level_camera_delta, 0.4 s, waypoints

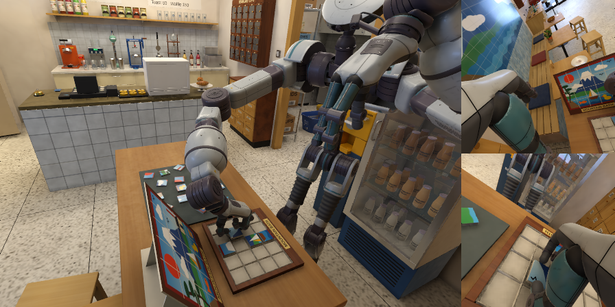R 45 642 621, 0 100 1, 92 -1 40, 23, tips 24 28 134, 25 87 135, 9 55 79. L 220 161 421, 0 100 0, 75 0 66, 119, tips 22 14 152, 30 -130 154, 6 -130 154. Base. Camera 666, 2 47 88, 100 -5 0

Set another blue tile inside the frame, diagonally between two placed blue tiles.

R499506500500500500485t501513496i502487495m500500500 L500500500 B500500500
